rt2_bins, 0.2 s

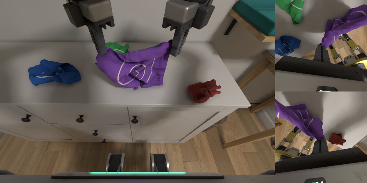R 397 -109 981, 0 0 -100, 69 -72 0, 2. L 403 106 982, 0 0 -100, -72 -69 1, 2. Base. Head 0 54. Camera 113 0 1176, 58 0 -81, 0 -100 0

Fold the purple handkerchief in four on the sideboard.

0 126 122 132 128 128 128 245 126 130 132 128 128 128 248 128 128 128 128 128
